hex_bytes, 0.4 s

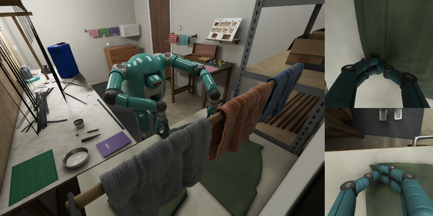R -35 717 758, -1 100 -1, 81 1 58, 0, tips 0 -6 142, 12 8 145, -12 8 144. L 334 716 880, 1 100 1, -81 1 -58, 0, tips 0 5 141, 12 -7 144, -12 -9 144. Base. Camera 1554, -3 54 84, 100 5 0

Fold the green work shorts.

8027FE7D2800800800FFF80081C7F18007DD7F38007D67F17F38037D7800800800FFF8007EA7F88008247FA80081E7F8800800800
